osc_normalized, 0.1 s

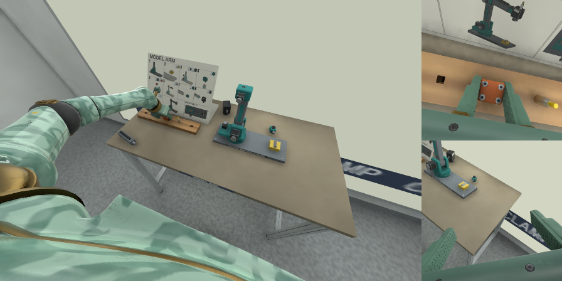R 290 -471 353, 77 40 -50, 61 -69 38, 110. L 589 468 41, 45 0 -90, 0 -100 0, 32. Base. Head 21 52. Camera 125 27 580, 57 22 -79, 36 -93 0

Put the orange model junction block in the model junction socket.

[0.000, 0.000, 0.000, 0.000, 0.000, 0.000, -1.00, 0.001, -0.003, 0.000, 0.000, 0.000, 0.000, 0.52, 0.000, 0.000, 0.000, 0.000, 0.000]
